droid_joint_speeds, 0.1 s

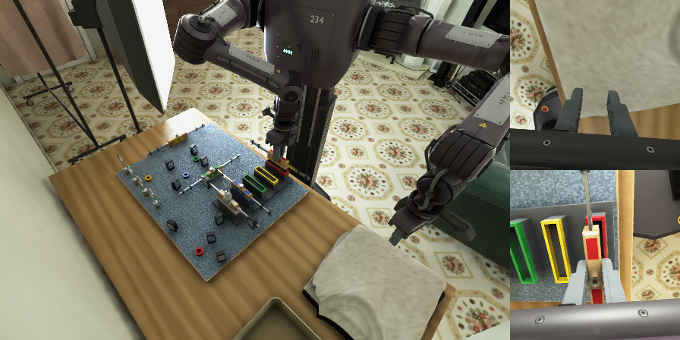R joints 92 -1 -120 121 -66 -18 136, 253 7 864, 10 -1 -99, -95 28 -10, 15. L joints 112 75 -128 99 -72 3 -9, 427 432 926, 0 0 -100, 85 -53 0, 28. Torso joints 775. Base. Camera 913 281 1542, -60 -34 -73, -49 87 0

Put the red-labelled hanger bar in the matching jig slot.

[-0.26, 0.02, -0.05, -0.15, -0.04, -0.19, -0.13, 1.00, -0.07, -0.02, -0.03, -0.03, 0.09, -0.01, 0.00, 0.74, 0.030, 0.000, 0.000, 0.00]
